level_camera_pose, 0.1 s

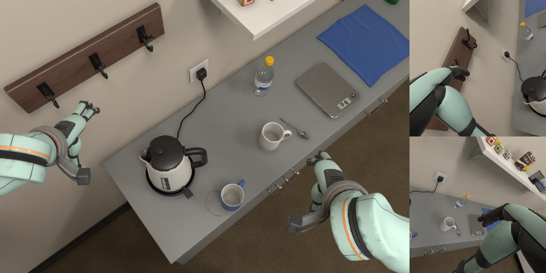R 203 601 155, 0 100 0, 13 0 99, 81, tips 13 -10 103, 18 89 104, 3 90 105. L -232 607 242, 0 100 0, -13 0 -99, 81, tips 12 31 89, 18 -110 90, 3 -110 91. Camera 1177, 0 92 39, 100 0 0
R551650289500600500513500599081t500500500i500500500m500500500 L442652311500600500487500401081t500500500i500500500m500500500

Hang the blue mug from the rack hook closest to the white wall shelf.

L444654310499600501485501401081i500501501m500501500
